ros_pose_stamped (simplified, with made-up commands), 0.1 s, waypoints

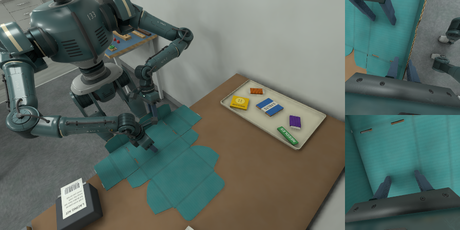R 480 -19 797, 0 26 -97, 100 0 0, 63. L 377 85 839, 29 -17 -94, -96 -1 -29, 22. Base. Camera 914 -161 1459, -56 37 -74, 64 76 -11
right_pose: {position: {x: 0.4795, y: -0.0188, z: 0.7969}, orientation: {x: -0.703, y: -0.699, z: -0.093, w: 0.091}}
right_gripper: {position: 0.0633}
left_pose: {position: {x: 0.3766, y: 0.0854, z: 0.8387}, orientation: {x: -0.690, y: 0.703, z: -0.165, w: 0.043}}
left_gripper: {position: 0.0217}
base: {forward: 0.0000, left: 0.0000, turn_left: 0.000}

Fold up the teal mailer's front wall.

right_pose: {position: {x: 0.4762, y: -0.0185, z: 0.7873}, orientation: {x: -0.700, y: -0.702, z: -0.090, w: 0.094}}
right_gripper: {position: 0.0645}
left_pose: {position: {x: 0.3679, y: 0.0875, z: 0.8187}, orientation: {x: -0.685, y: 0.704, z: -0.188, w: 0.028}}
left_gripper: {position: 0.0000}
base: {forward: -0.0007, left: 0.0000, turn_left: 0.000}
